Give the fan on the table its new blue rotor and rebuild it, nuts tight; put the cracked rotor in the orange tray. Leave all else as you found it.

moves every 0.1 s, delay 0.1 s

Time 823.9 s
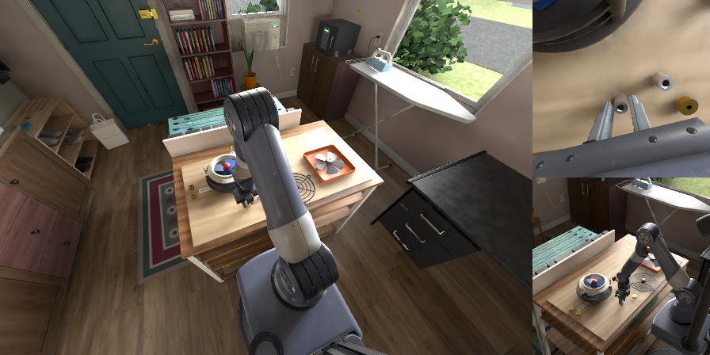C552 R479693356500600500587500550024e495555331 E478552

R501500500500500500496
hold
R500500500500500500496
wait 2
R501500499
hold
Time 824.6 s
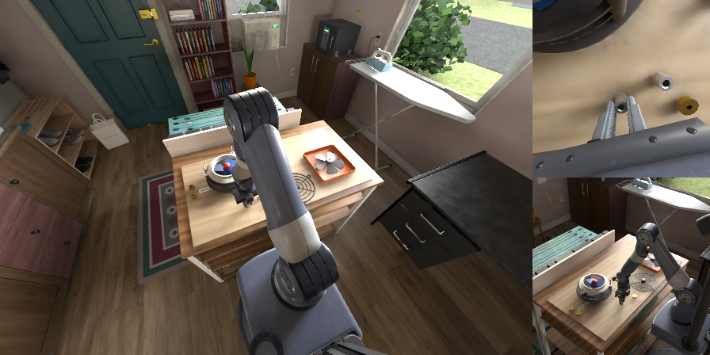C552 R479693357500600500587499550019e494555331 E478552

hold
R501493499
R501486499
R501477500
R501471500
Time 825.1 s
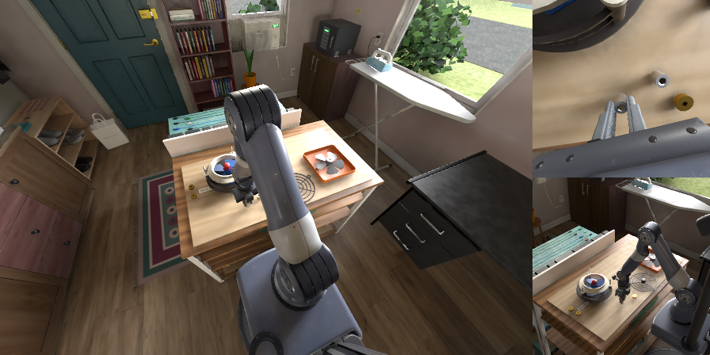C552 R480689356500600500587500550019e496553329 E478552

R500468500
R500468499
R501468499
R501468499
R501468500
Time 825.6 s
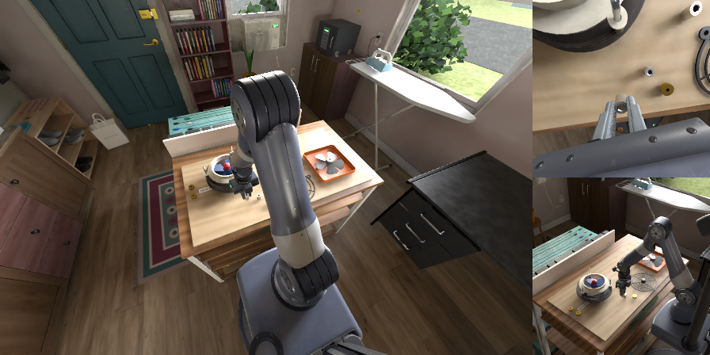C552 R480672356500600500587499550019e502543318 E478552

R500468500
R500468500
R500469501
R499473508
R497479517
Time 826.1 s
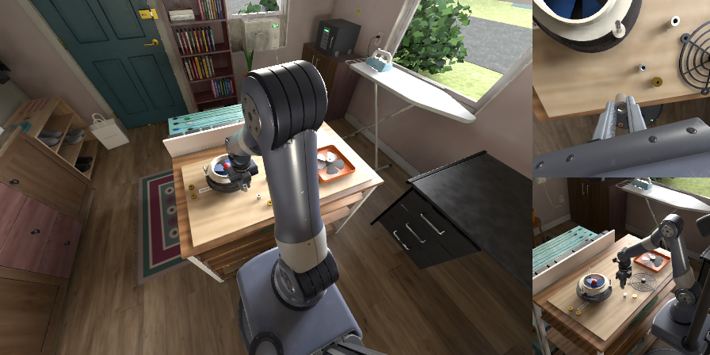C552 R479655357500600501587499550019e508536307 E478552

R493487530500502501500
R490494541500503501500
R490499545500503500500
R490500543
R493500531501502500500
